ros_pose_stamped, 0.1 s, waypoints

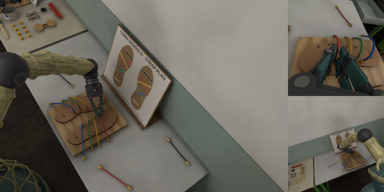R 705 -94 88, -20 -74 -65, -97 26 0, 10. Base. Camera 456 -715 1206, 37 43 -82, 83 -55 8
pose: {position: {x: 0.7053, y: -0.0942, z: 0.0880}, orientation: {x: 0.553, y: -0.719, z: 0.256, w: 0.334}}
gripper: {position: 0.0103}
base: {forward: 0.0000, left: 0.0000, turn_left: 0.000}

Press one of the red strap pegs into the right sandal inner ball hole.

pose: {position: {x: 0.7047, y: -0.0932, z: 0.0875}, orientation: {x: 0.553, y: -0.719, z: 0.256, w: 0.334}}
gripper: {position: 0.0005}
base: {forward: -0.0003, left: 0.0000, turn_left: 0.000}
